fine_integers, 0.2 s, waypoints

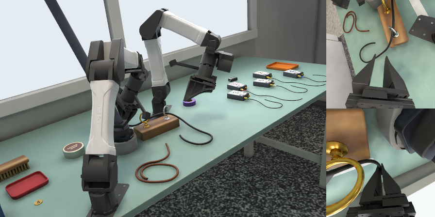R -28 102 46, -55 -1 -83, -44 -84 30, 5. L 203 192 113, -25 -56 -79, -27 82 -50, 26. Camera 407 -840 504, -26 89 -37, 97 23 -12
-2844,10180,4584,27419,-7927,-8185,547,20331,19220,11305,2701,-26806,8078,2584

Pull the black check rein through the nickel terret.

-3647,9586,2692,27168,-8086,-8264,0,20324,19229,11291,2648,-26815,8086,2584
